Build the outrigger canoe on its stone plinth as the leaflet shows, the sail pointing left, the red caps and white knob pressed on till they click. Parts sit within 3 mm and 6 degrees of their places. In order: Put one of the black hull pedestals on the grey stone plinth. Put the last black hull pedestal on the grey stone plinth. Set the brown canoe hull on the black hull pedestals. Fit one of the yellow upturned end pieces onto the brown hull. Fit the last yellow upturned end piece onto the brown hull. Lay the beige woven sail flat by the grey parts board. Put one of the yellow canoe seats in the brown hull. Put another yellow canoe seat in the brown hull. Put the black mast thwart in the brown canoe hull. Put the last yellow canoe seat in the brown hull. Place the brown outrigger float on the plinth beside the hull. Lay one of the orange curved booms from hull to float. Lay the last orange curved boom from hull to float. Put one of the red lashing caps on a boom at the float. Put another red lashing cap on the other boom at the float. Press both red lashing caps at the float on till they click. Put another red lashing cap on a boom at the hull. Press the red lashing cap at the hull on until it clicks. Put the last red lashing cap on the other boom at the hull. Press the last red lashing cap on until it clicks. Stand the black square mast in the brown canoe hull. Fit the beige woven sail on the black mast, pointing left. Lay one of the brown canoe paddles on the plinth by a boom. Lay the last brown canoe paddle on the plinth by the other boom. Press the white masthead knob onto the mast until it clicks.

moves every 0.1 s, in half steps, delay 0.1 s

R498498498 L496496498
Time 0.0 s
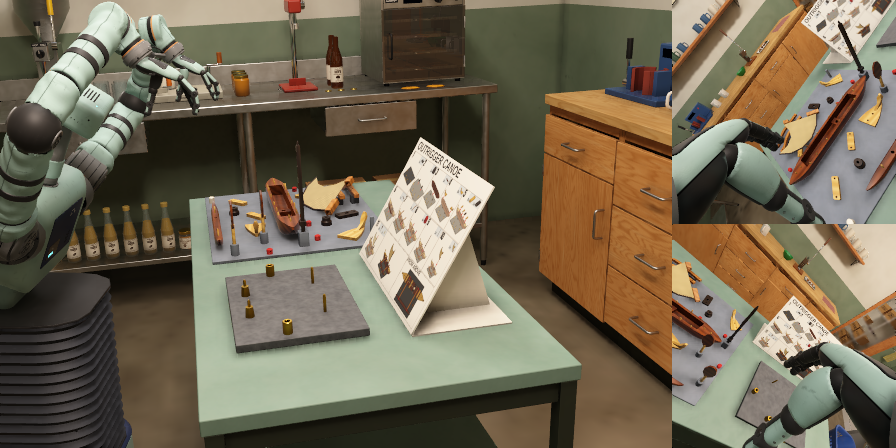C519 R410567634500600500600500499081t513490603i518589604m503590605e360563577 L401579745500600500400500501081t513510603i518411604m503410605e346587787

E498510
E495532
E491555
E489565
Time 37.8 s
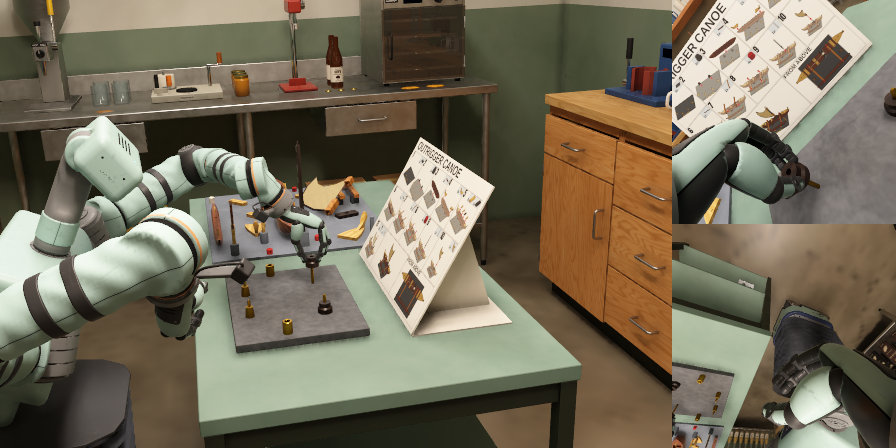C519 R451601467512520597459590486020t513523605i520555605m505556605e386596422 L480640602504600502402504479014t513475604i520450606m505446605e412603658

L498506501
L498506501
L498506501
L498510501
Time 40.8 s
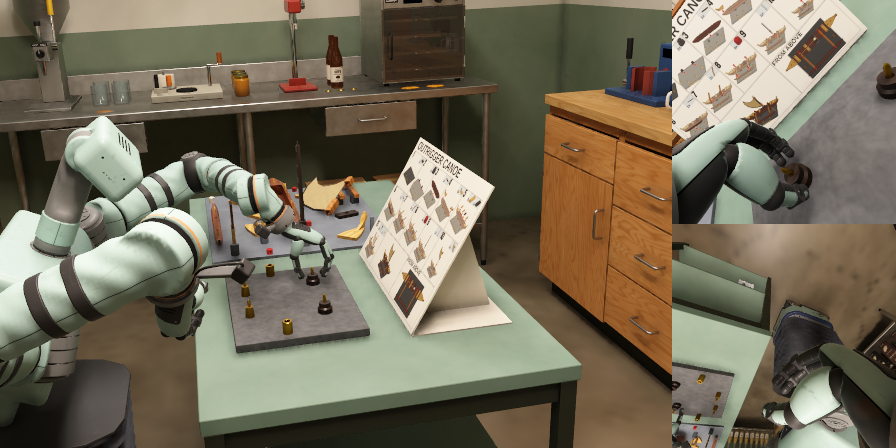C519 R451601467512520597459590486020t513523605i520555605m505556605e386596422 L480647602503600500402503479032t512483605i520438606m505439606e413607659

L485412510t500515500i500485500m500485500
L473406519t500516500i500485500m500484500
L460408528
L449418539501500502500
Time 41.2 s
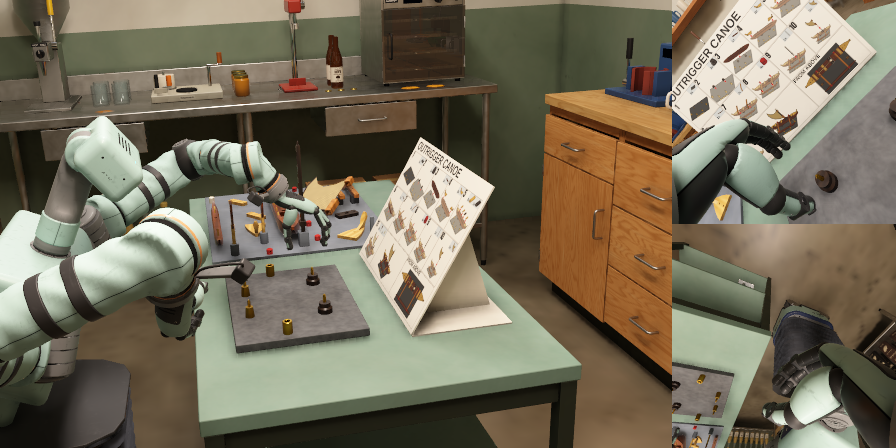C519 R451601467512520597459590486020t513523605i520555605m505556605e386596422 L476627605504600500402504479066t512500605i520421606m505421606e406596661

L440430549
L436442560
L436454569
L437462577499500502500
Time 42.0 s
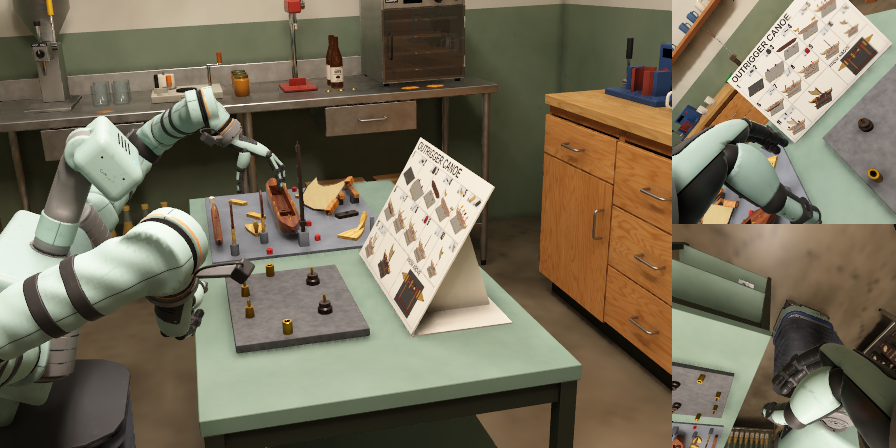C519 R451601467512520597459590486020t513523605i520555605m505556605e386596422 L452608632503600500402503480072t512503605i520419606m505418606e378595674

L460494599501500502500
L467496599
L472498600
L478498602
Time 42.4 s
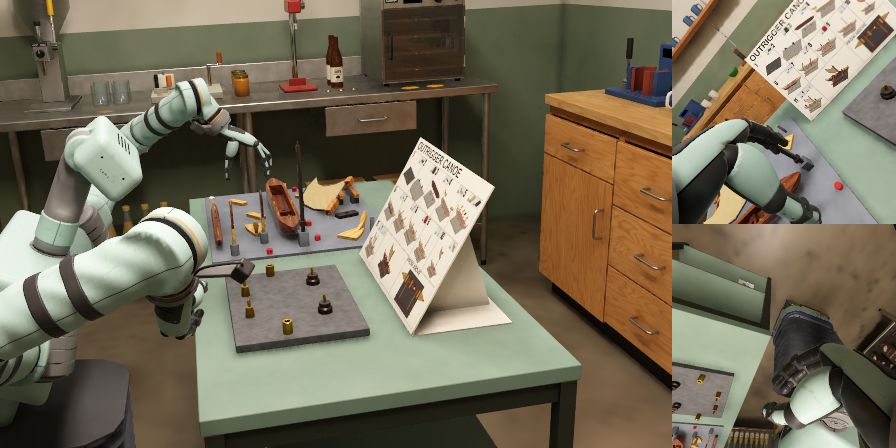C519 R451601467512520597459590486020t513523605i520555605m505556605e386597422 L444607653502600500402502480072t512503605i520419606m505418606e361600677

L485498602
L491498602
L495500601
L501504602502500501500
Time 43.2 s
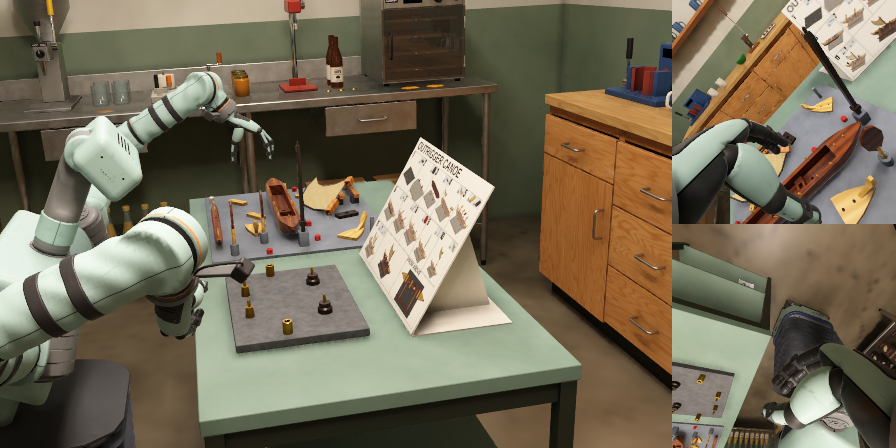C519 R451601467512520597459590486020t513523605i520555605m505556605e386597422 L442610701501600500402501481072t512503605i520419606m505418606e359601678

L535534587
L537546580502498501500e569498493
L536558567e567502493
L534568554e560516495
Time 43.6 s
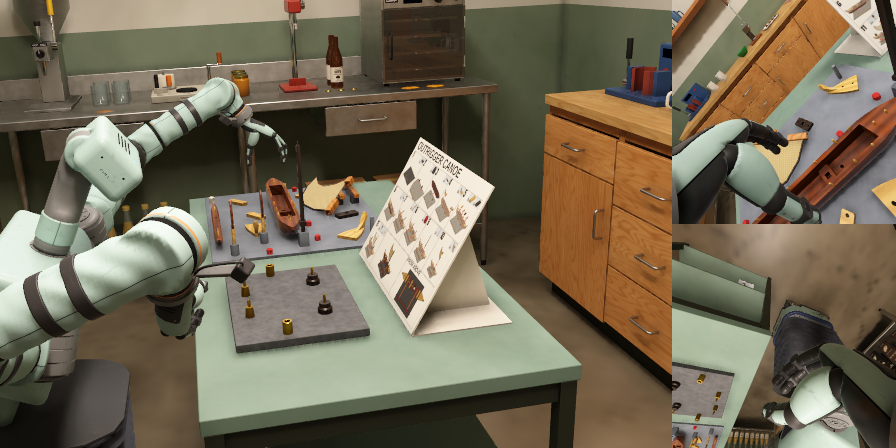C519 R451601467512520597459590486020t513523605i520555605m505556605e386597422 L450620720500600499402500480072t512503605i520419606m505418606e373602677

L527578537
L515574519502500501500
L507560506
L502542501
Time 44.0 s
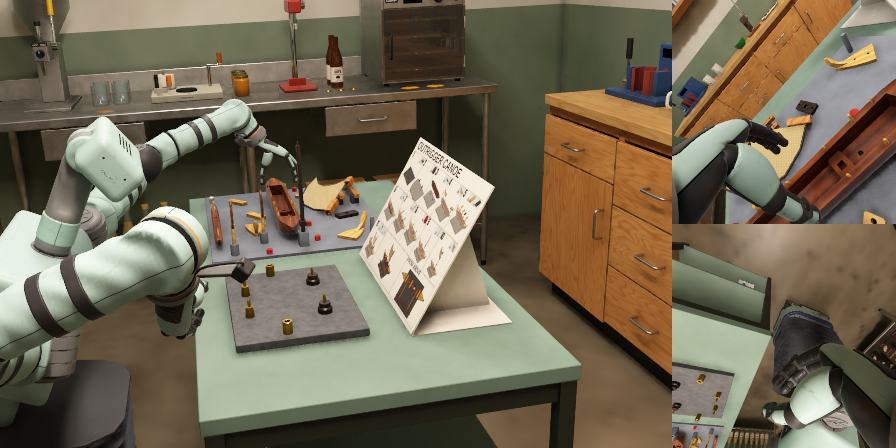C519 R451601467512520597459590486020t513523605i520555605m505556605e386597422 L454636728500600500402499480072t512503605i520419606m505418606e378607678

L501524498
hold
hold
hold
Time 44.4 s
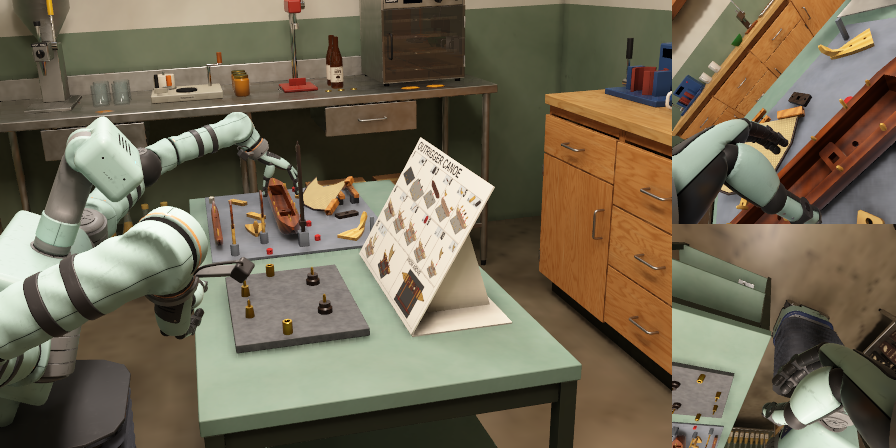C519 R451601467512520597459590486020t513523605i520555605m505556605e386597422 L455641728500600500402500480072t512503605i520419606m505418606e377608678

hold
hold
L497496495
hold
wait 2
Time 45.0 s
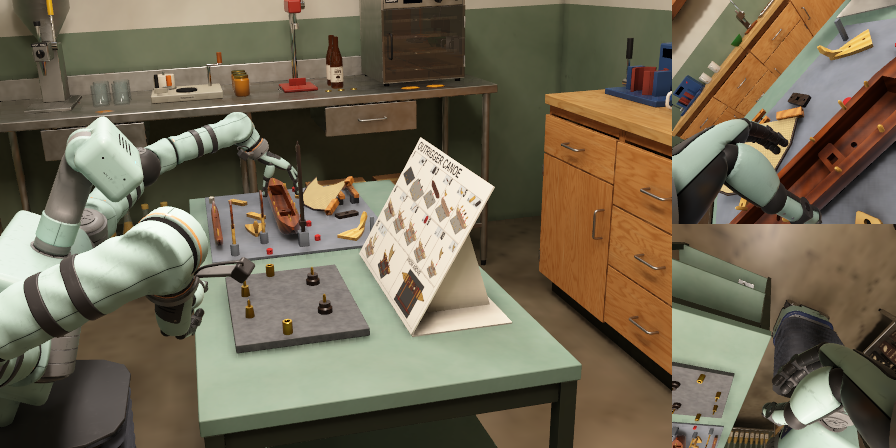C519 R451601467512520597459590486020t513523605i520555605m505556605e386597422 L455641727500600500402500480072t512503605i520419606m505418606e376608678

L498510499
L496524501
L496526501
L496522501
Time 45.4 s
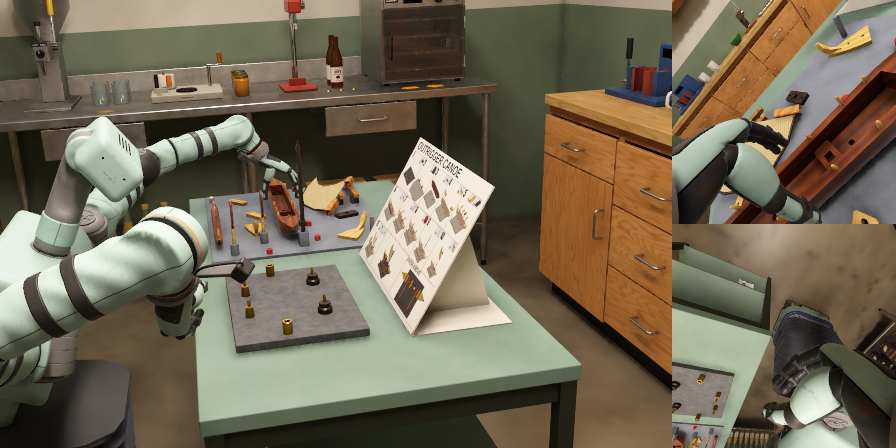C519 R451601467512520597459590486020t513523605i520555605m505556605e386597422 L455644727500600500402500480072t512503605i520419606m505418606e376608678

L496516499
L499510498
hold
hold
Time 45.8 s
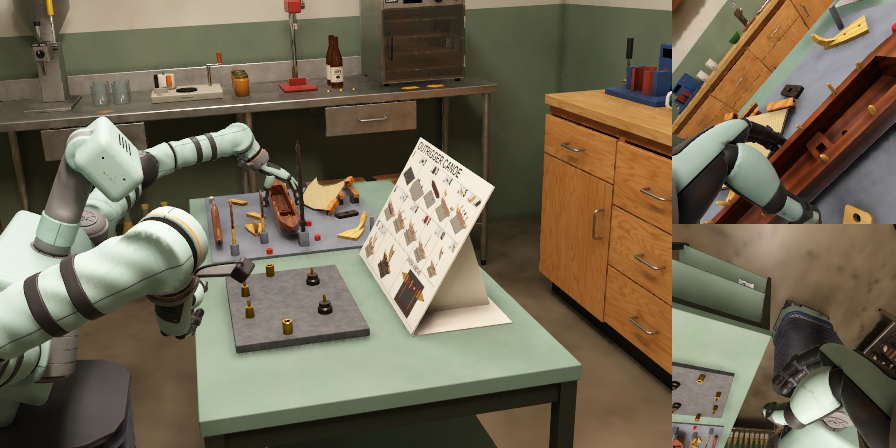C519 R451601467512520597459590486020t513523605i520555605m505556605e386597422 L454648728500600500402500480072t512503605i520419606m505418606e375609679

Lt500498500m500502500
Lt500496500i500503500m500504500
Lt500496500
Lt500496500m500504500
Lt500496500i500502500m500504500
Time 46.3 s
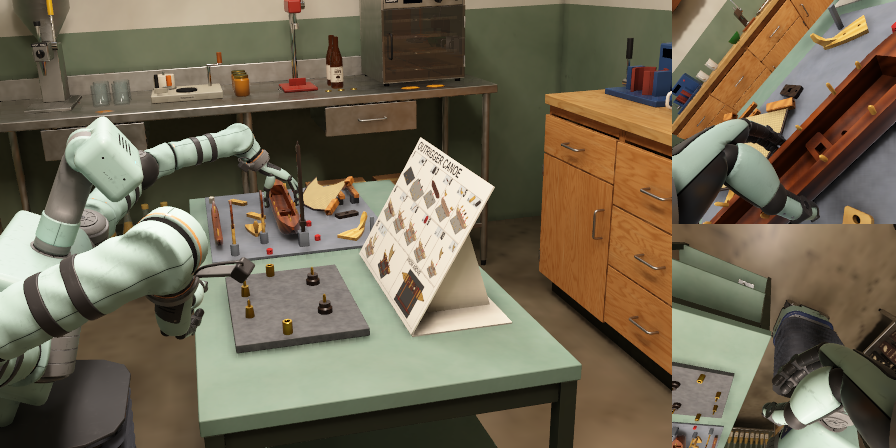C519 R451601467512520597459590486020t513523605i520555605m505556605e386597422 L454649728500600500402500480065t513499605i520422606m505422606e375609679

Lt500496500m500504500
Lt500496500i500502500m500505500
Lt500496500m500505500
Lt500496500i500502500m500505500
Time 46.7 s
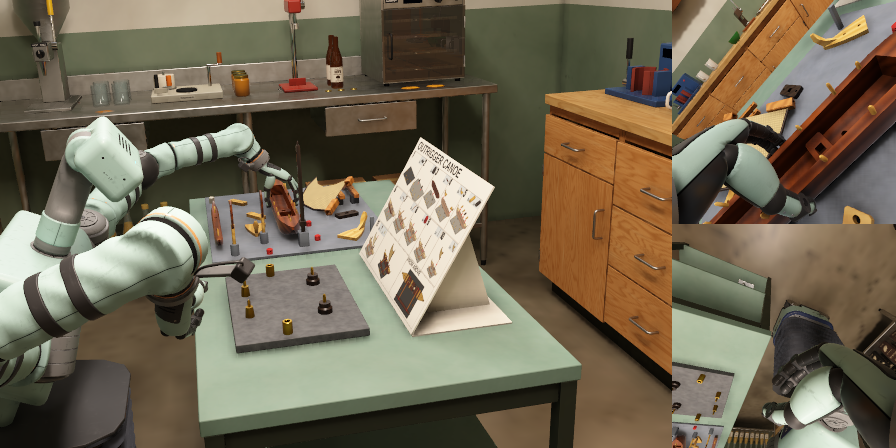C519 R451601467512520597459590486020t513523605i520555605m505556605e386597422 L454649728500600500402500480057t513495605i520424606m505427606e375609679

Lt500501500m500500499
Li500502500
hold
Li500502499
Lt500501500
Li500503500
Li500505500
Li500506500
Lt500493500i499503500m500503500
Lt501484499i499506500m500507500
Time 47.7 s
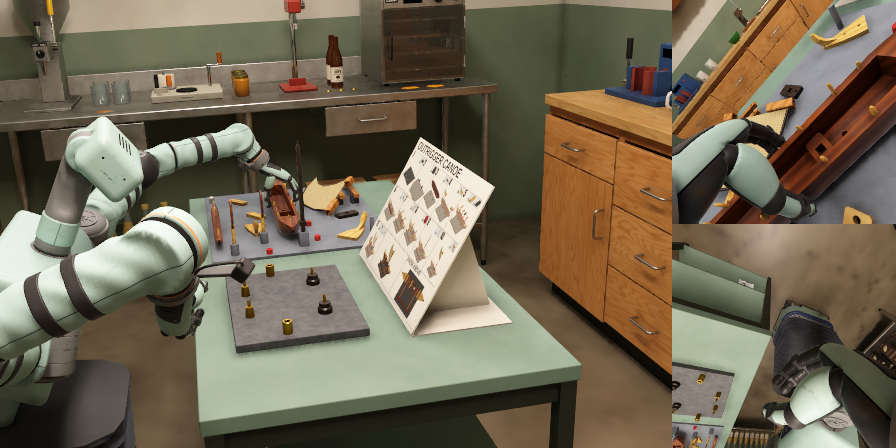C519 R451601467512520597459590486020t513523605i520555605m505556605e386597422 L455649728500600500402500480055t512496605i520429605m505427605e375609679

Lt501477498i499510500m500510499
Li499511499
L498490499t501478497i499513498m500511498
L498482499
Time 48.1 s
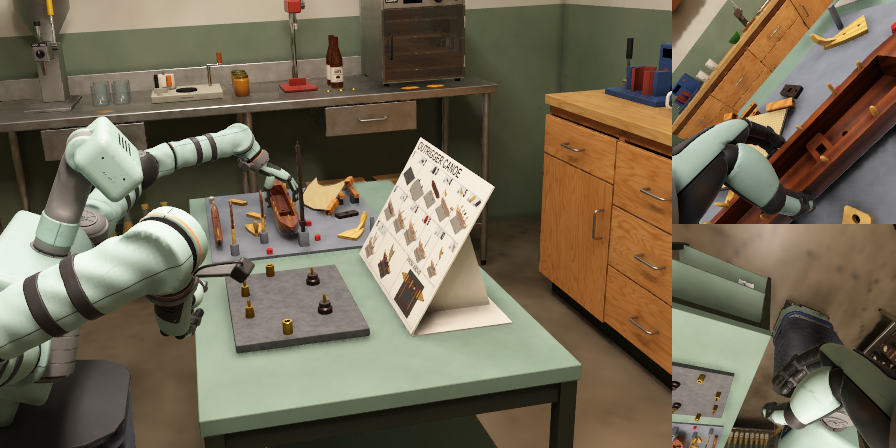C519 R451601467512520597459590486020t513523605i520555605m505556605e386597422 L454649728500600500402500480051t513493605i520430606m505430605e375609679

L499474498
L497468497t502477497i499512499
L497464497
L497468497
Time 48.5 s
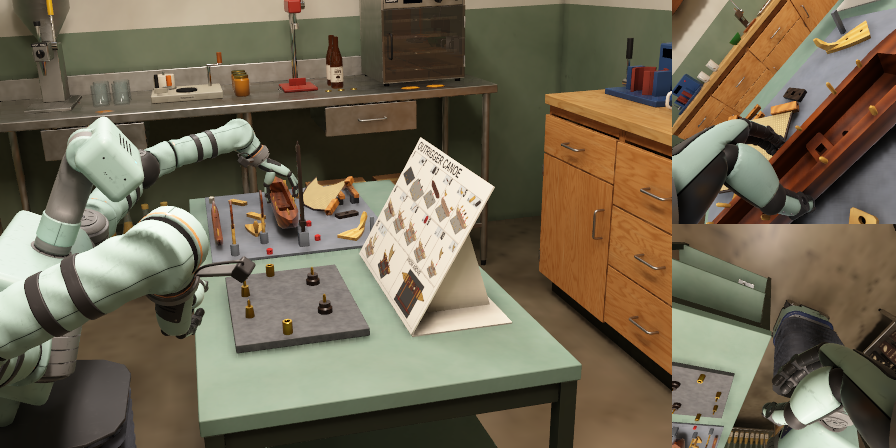C519 R451601467512520597459590486020t513523605i520555605m505556605e386597422 L454645728500600500402500480050t512493605i520430605m505430605e375609679

L499480498
hold
hold
L497494497
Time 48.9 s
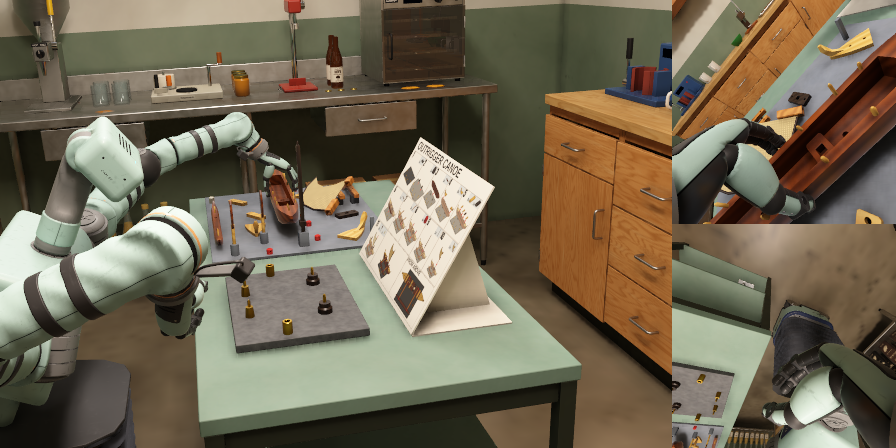C519 R451601467512520597459590486020t513523605i520555605m505556605e386597422 L455641728500600500402500480051t513493605i520430605m505430605e376608678

L497490497
L497470497t501478497
L495450494
L491434487
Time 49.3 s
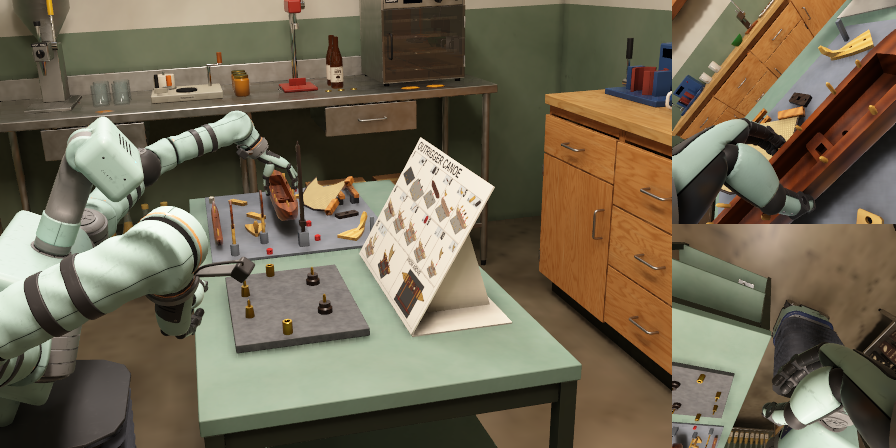C519 R451601467512520597459590486020t513523605i520555605m505556605e386597422 L454639728500600500402500480051t513493605i520430605m505430605e377607678

L489426482t501479497i499511499m500509498
L485426475
L482430468t501480498
L478436460
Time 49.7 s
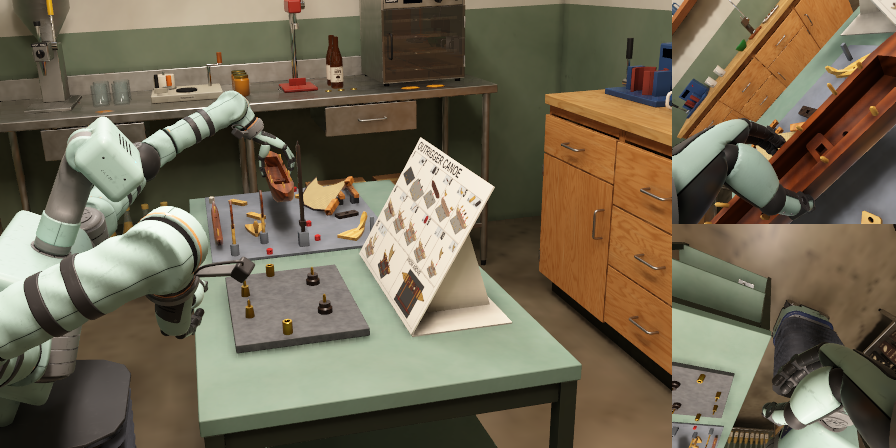C519 R451601467512520597459590486020t513523605i520555605m505556605e386597422 L452625724500600500402500480051t512493605i520430605m505430605e376604677

L476442453
L474448448
L475452443
L477460437
